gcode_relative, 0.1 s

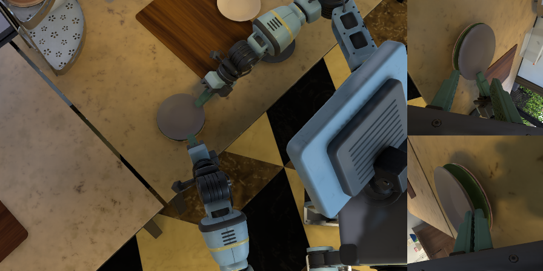R 563 -329 809, 62 43 -66, -54 -38 -75, 2. L 575 -162 892, 27 -73 -63, 25 -58 78, 45. Camera 518 232 2097, 2 -33 -94, -100 -1 -2

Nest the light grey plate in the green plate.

T1 G91 G1 X-4.9 Y-3.1 Z0.8 A0.0 B0.0 C0.0 S13.1
